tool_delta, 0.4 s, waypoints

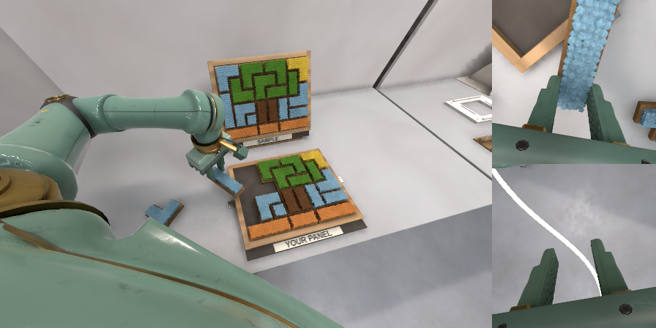R 492 342 -131, 1 100 0, 67 -1 74, 36. L -88 407 262, -1 100 0, -60 0 -80, 29. Base. Head 26 54. Camera 485, 0 81 58, 100 0 0

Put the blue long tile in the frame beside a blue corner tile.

R500500500500500500500 L582483506501501567490 B500500500
